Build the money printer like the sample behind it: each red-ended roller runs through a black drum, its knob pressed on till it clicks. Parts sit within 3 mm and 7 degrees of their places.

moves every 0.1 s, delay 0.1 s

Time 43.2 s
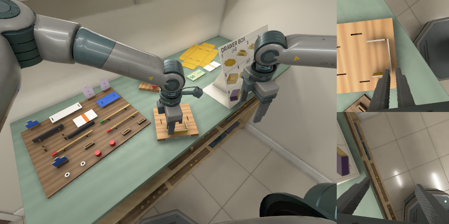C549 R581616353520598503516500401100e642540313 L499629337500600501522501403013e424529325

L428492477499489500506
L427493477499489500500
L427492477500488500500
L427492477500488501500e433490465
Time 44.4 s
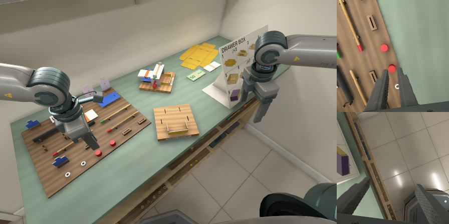C549 R581616353520598504516500401100e643540313 L431623317501600501557500418019e361522287

L428501478499489501500e453519430
L433506479499490501500e458530434
L441510482500491501500e467530442
L458515487500493501500e478523460
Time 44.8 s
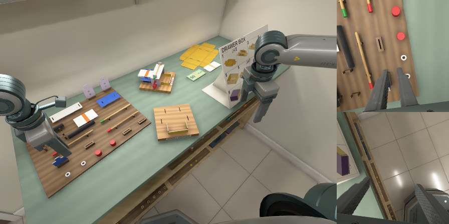C549 R581615354520598504516500401100e643540313 L408624311501600500566500425019e346527264

L474516492e489515479
L489512496
L496506498
hold
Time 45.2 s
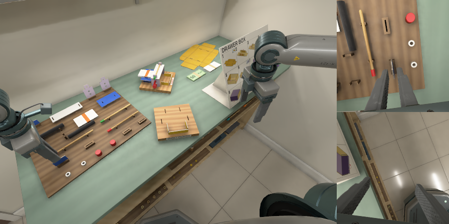C549 R581615354521598504516500401100e644540314 L400628308500600500570500429019e340533254

hold
L500501499
L500507499
L500514500e499512504
L500519500e498520504
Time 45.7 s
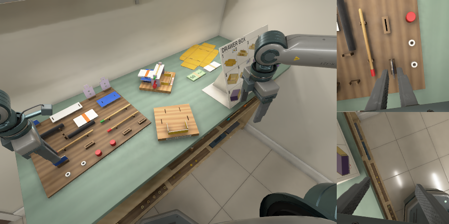C549 R581615354521598504516500401100e643540314 L400629308500600500570500429019e340534254

L500520500
L500515499
hold
hold
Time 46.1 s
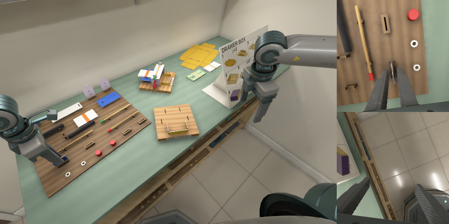C549 R581615354521598504516500401100e643540314 L400635308500600500570500429019e340539255

L500500499500499500481
hold
hold
hold
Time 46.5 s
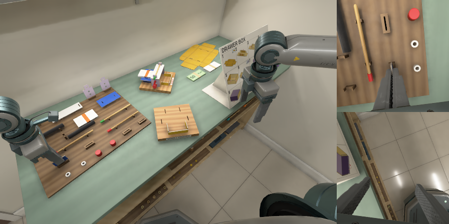C549 R581616354521598504516500401100e643540314 L400636308500600500570500429002e340540255

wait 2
L500492499
L500483499
L501474500
L504470501
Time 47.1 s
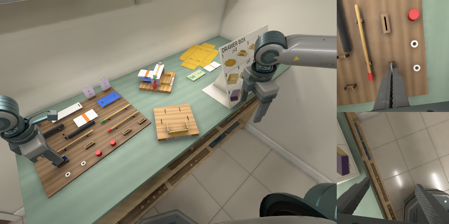C549 R581616354521598503516500401100e643540314 L400635308500600500571500429002e340539255

L516473508500497499500
L529480516500493499500e514483531
L544486525500489498500
L555490531499487498500
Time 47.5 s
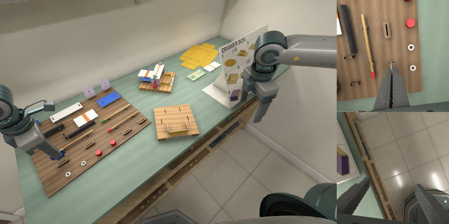C549 R582615354521598504516500401100e644540314 L403626311500600500573500431002e341535257

L561492534499486497500
L564494535500485497500e541490565
L564495535500485497500e543492561
L564496536500484497500e545494558
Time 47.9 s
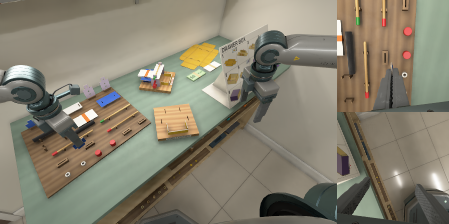C549 R581615354521598503516500401100e643540313 L421623321502600499582497443002e351531277

L564497536500484497500e548498555
L564498536500484497500e550500552
L564499535500485497500e551501548
L564499536500485497500e552504545
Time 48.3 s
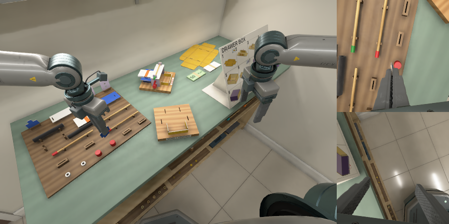C549 R581616353521598504516500401100e643540313 L441623333505600499591495458002e366529295

L564499536500485497500e553503541
L564500536500485497500
L564499536500485497500
L564499536500484497500
